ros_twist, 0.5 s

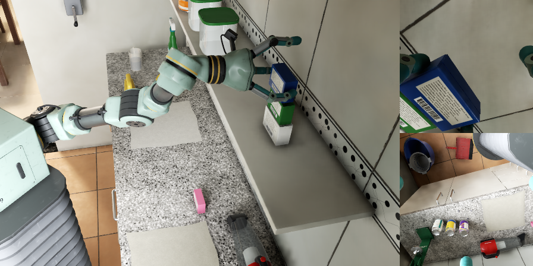R 302 -217 1501, 0 0 -100, 0 100 0, 142, tips 0 -82 147, 71 41 147, -71 41 147. L 717 397 1653, 71 69 -12, 8 9 99, 103, tips 0 71 147, 46 -26 147, -47 -27 146. Camera 921 -308 2069, -39 65 -65, 85 53 3

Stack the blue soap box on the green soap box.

right_twist: {linear: {x: 0.000, y: 0.000, z: 0.000}, angular: {x: 0.00, y: 0.00, z: 0.00}}
right_gripper: {position: 0.142}
right_thumb: {thumb_x: 0.000, thumb_y: 0.000, thumb_z: 0.000}
right_index: {index_x: 0.000, index_y: 0.000, index_z: 0.000}
right_middle: {middle_x: 0.000, middle_y: 0.000, middle_z: 0.000}
left_twist: {linear: {x: 0.005, y: 0.005, z: -0.016}, angular: {x: 0.00, y: 0.00, z: 0.00}}
left_gripper: {position: 0.087}
left_thumb: {thumb_x: 0.000, thumb_y: 0.000, thumb_z: 0.000}
left_index: {index_x: 0.000, index_y: 0.000, index_z: 0.000}
left_middle: {middle_x: 0.000, middle_y: 0.000, middle_z: 0.000}
